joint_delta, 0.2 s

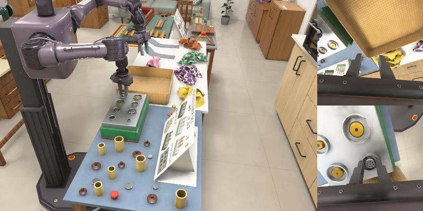R joints 92 -9 -112 88 -68 3 121, 362 111 130, 0 0 -100, -91 41 0, 26. L joints 123 70 -118 111 -74 12 90, 483 307 306, 20 -17 -96, 66 76 0, 36. Torso joints 797. Base. Camera 537 -1143 937, 2 81 -58, 100 -1 3

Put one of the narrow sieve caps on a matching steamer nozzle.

R500500500500500500500512
